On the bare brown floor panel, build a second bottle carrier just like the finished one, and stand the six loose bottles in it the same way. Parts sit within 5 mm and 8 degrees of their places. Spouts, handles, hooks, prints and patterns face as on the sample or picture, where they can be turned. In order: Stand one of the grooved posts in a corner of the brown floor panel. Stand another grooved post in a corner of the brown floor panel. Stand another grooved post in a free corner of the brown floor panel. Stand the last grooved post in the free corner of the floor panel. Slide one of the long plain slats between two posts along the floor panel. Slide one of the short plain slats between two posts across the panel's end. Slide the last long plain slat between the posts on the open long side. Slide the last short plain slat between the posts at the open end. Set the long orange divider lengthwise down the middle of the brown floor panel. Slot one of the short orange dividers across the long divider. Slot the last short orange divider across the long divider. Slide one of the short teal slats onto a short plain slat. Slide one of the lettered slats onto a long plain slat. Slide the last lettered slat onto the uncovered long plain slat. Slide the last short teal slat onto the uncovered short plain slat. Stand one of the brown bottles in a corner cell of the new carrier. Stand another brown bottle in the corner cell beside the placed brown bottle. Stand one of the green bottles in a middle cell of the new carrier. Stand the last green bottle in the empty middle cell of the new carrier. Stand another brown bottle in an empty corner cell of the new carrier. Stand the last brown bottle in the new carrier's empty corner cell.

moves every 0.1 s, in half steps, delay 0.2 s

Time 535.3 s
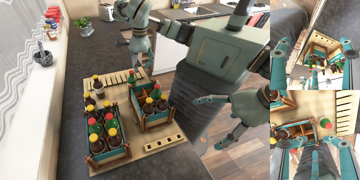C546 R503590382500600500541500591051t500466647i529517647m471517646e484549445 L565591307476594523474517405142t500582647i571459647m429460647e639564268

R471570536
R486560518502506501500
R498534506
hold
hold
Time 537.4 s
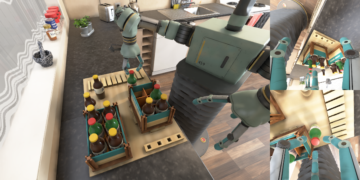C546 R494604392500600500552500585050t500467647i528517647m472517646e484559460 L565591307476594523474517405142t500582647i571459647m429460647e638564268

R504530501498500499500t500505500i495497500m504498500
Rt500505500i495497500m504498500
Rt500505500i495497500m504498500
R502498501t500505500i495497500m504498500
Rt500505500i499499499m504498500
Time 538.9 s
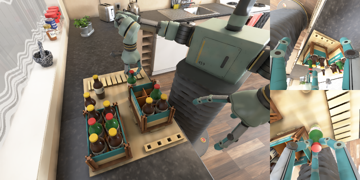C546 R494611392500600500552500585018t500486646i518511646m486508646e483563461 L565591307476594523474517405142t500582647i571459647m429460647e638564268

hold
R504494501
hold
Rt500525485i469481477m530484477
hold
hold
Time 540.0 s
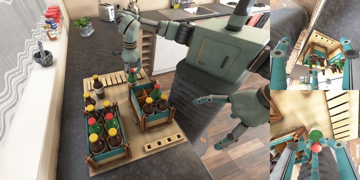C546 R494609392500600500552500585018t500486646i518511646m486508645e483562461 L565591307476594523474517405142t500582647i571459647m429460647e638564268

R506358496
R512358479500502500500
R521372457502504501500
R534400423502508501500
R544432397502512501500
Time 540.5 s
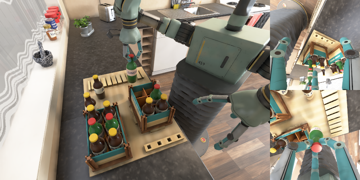C546 R495586391500600499552500585017t500486645i518511646m487508645e486549458 L565591307476594523474517405142t500582647i571459647m429460647e638564268

R552462377500514500500
R554482371500516500500
R554492373498514499500
R549498384497514501500
R539512410497510501500
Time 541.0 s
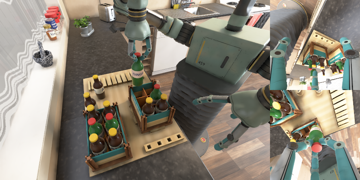C546 R503573371500600501559500581017t500486645i518511646m487508645e488537436 L565591307476594523474517405142t500582647i571459647m429460647e638564268

R528528438499508502500
R515540467m532484475
R507538488e487540478
R503526499e489532489
R500512504498500499500e493520495
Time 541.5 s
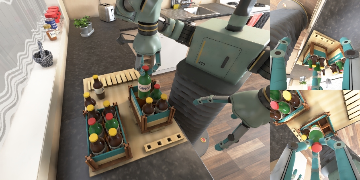C546 R510576353499600500564500576017t500487645i518511646m487508645e491539418 L566591307476594523474517405142t500582647i571459647m429460647e639564268

hold
hold
hold
hold
hold
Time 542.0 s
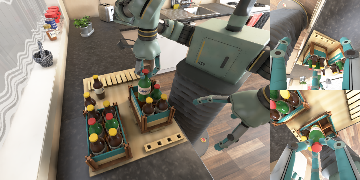C546 R510581353500600500565501576017t500487645i518511646m487508645e489543417 L566591307476594523474517405142t500582647i571459647m429460647e639564268

hold
R500496504
hold
R500496504
hold
R501496503
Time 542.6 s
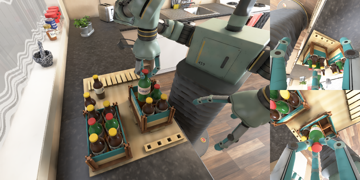C546 R510581353500600500565501576017t500487645i518511646m487508645e489543417 L566591307476594523474517405142t500582647i571459647m429460647e639564268

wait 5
R501504503500506500500t501525484i466479473m532485475
R500512500503510499500
R500524500
R500530500
R501540503500502500500
R501550503
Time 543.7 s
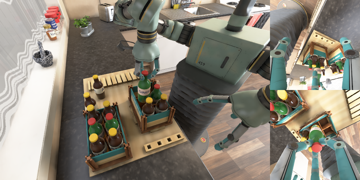C546 R510583353500600500567500574017t500487645i518511646m487509645e489544416 L566591307476594523474517405142t500582647i571459647m429460647e639564268

R502566505
R502580505
R504580506
R505570504
R503550503
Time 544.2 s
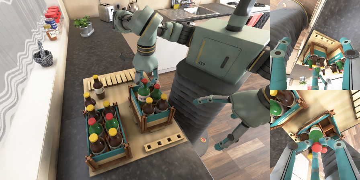C546 R509595353500600500568500573017t500487645i518511646m487509645e486553416 L566591307476594523474517405142t500582647i571459647m429460647e639564268

R503532503
hold
hold
hold
hold
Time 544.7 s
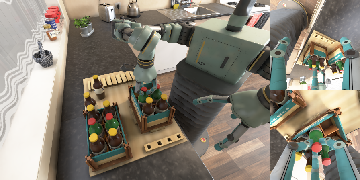C546 R510606353500600500568500573017t500487645i518511646m487509645e484560417 L566591307476594523474517405142t500582647i571459647m429460647e639564268

Rt500508494i481488488m516493490
Rt500488499i509505500m493504499
Rt500491497i508505499
Rt500490496i508506498m493506498
R501500503t500495501i504504500m490506500
Rt500498504i499500502m495503502
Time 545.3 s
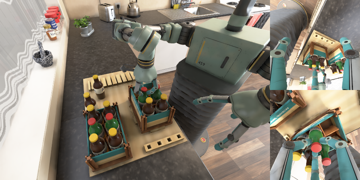C546 R510606353500600501568500573028t500479644i523513645m483510644e484560417 L566591307476594523474517405142t500582647i571459647m429460647e639564268

Rt500501504i497498502m498500503
hold
hold
hold
hold
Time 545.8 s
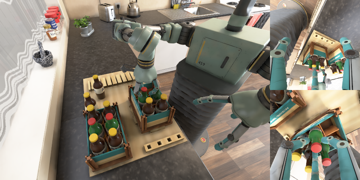C546 R510606353500600501568500573038t500475646i524514646m476514646e484561417 L566591307476594523474517405142t500582647i571459647m429460647e638564268

R501482503t500493500i504502500m496502500
R501464503t500491500i506503500m494503500
R499432502
R496412505500498500500
R478408513500490500500
R453424527500482500500
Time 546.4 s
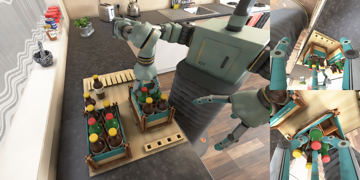C546 R510603353500600500568500573047t500468646i527516646m473516646e484558417 L566591307476594523474517405142t500582647i571459647m429460647e638564268

R419450542500470500500
R393474555500462500500
R377490564500454500500
R371496566500452500500
R369498567500452500500
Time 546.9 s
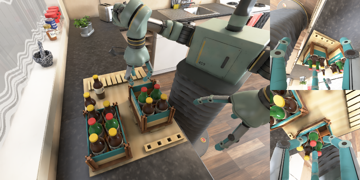C546 R502589357500600501560499580051t500467646i529517646m471517646e486547425 L566591307476594523473517405142t500582647i571459647m429460647e638564268

R371498566499452502500
R371496566499450502500
R371498566499450502500
R372508564499452502500
R380524561499454502500
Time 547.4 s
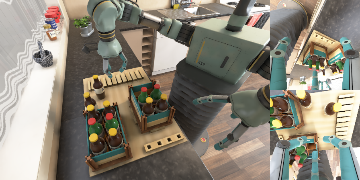C546 R473588371500600500528499596051t500467646i529517646m471517646e485545438 L565591307476594523474517405142t500582647i571459647m429460647e638564268

R399552551499462502500
R424574541500470500500
R456576526502482501500
R480560514
R496534505499496502500
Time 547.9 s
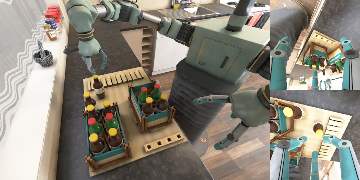C546 R449595382500600500498500600051t500467646i529517646m471517646e484548443 L565591307476594523474517405142t500582647i571459647m429460647e638564268

hold
hold
hold
hold
hold
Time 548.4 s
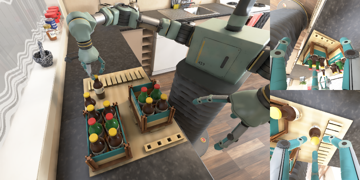C546 R446603384500600500494500600051t500467646i529517646m471517646e483552444 L565591307476594523474517405142t500582647i571459647m429460647e638564268

hold
R503496499
R504496500
hold
R504496500
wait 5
R502514501t500504500i497498500m504498500
R502528501
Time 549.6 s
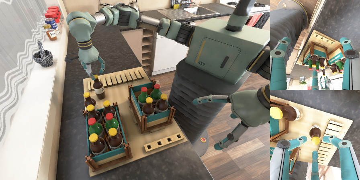C546 R446603383500600500494500600051t500467646i529517646m471517646e483552444 L565591307476594523474517405142t500582647i571459647m429460647e638564268

R502542501t500504500i497498500m504498500
R504542501t500504500i497498500m504498500
R504532501t500504500i497498500m504498500
Rt500504500i497498500m504498500
Rt500504500i497498500m504498500
